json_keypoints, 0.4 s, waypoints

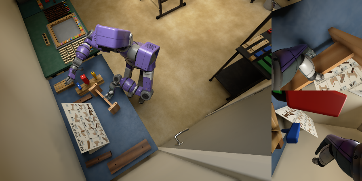R 478 -391 1000, 91 -31 -29, 41 80 44, 5, tips 15 32 124, 16 61 125, 6 44 74, -10 40 66. L 411 -47 891, 97 -25 0, 0 -1 100, 63, tips 15 -9 124, 21 -87 125, 4 -88 125, -13 -88 122. Base. Camera 585 457 2111, -29 -23 -93, -50 87 -6
{"right": {"points": [369.6, -354.3, 1034.4, 473.3, -401.1, 994.2, 483.6, -381.1, 1005.4], "thumb": [15.0, 32.1, 123.8], "index": [15.6, 60.7, 124.7], "middle": [6.4, 43.8, 74.0], "ring": [-10.1, 40.0, 65.8]}, "left": {"points": [294.9, -17.0, 891.8, 411.1, -47.5, 932.9, 411.1, -46.5, 849.7], "thumb": [14.8, -9.3, 124.3], "index": [20.7, -87.4, 125.3], "middle": [3.8, -87.7, 125.1], "ring": [-13.1, -87.7, 121.5]}, "base": [0.0, 0.0, 0.000]}

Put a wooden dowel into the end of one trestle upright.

{"right": {"points": [394.8, -345.3, 1048.5, 465.3, -409.0, 974.0, 484.7, -393.7, 984.1], "thumb": [14.7, 31.2, 124.1], "index": [15.2, 62.6, 124.9], "middle": [6.5, 43.7, 74.2], "ring": [-10.5, 40.0, 66.1]}, "left": {"points": [294.9, -17.0, 892.2, 411.0, -47.5, 925.8, 411.0, -46.7, 857.8], "thumb": [17.2, -57.7, 109.4], "index": [20.7, -56.2, 120.5], "middle": [4.0, -70.1, 122.1], "ring": [-12.6, -78.8, 121.2]}, "base": [-0.2, -0.2, 0.000]}
